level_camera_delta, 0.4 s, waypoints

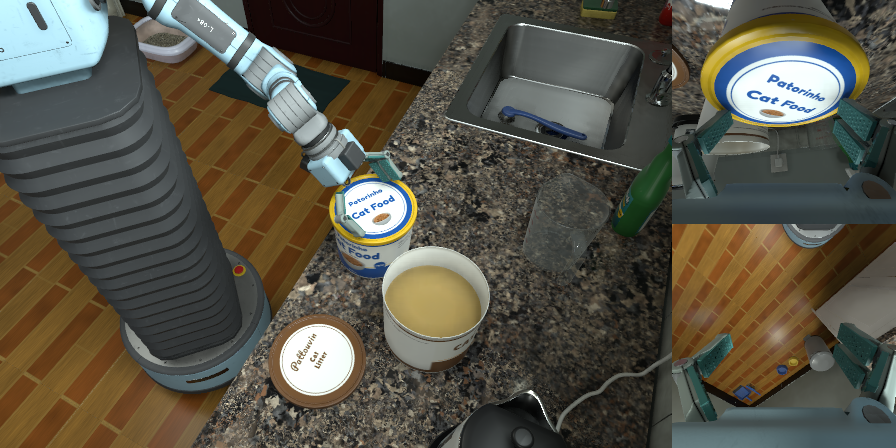R -620 587 246, 0 100 0, 95 0 31, 120. L 36 660 560, 57 80 -21, 47 -10 88, 120. Camera 1713, -4 78 62, 100 6 0

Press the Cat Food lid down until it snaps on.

R500500500500500500501 L500498502493487503499
